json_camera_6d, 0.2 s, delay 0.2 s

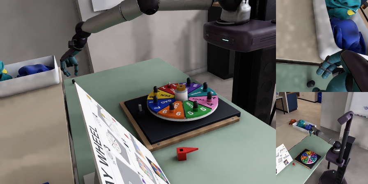R -339 -96 1156, 14 88 45, -97 4 22, 26, tips 15 26 124, 24 67 125, 6 67 126, -10 40 66, -21 40 59. Base. Camera 448, -12 -89 -45
{"arm": {"position": [-0.339, -0.096, 1.156], "rotation": [-0.176, 0.469, -0.865, -0.975, 0.040, 0.220], "gripper": 0.026, "thumb": [0.015, 0.026, 0.124], "index": [0.024, 0.067, 0.125], "middle": [0.006, 0.067, 0.126], "ring": [-0.010, 0.040, 0.066], "little": [-0.021, 0.040, 0.059]}, "base": [0.000, 0.000, 0.000]}

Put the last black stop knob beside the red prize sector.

{"arm": {"position": [-0.343, -0.091, 1.159], "rotation": [-0.176, 0.465, -0.867, -0.976, 0.029, 0.214], "gripper": 0.026, "thumb": [0.015, 0.027, 0.124], "index": [0.024, 0.068, 0.125], "middle": [0.006, 0.067, 0.126], "ring": [-0.010, 0.040, 0.066], "little": [-0.021, 0.040, 0.059]}, "base": [0.000, 0.000, 0.000]}
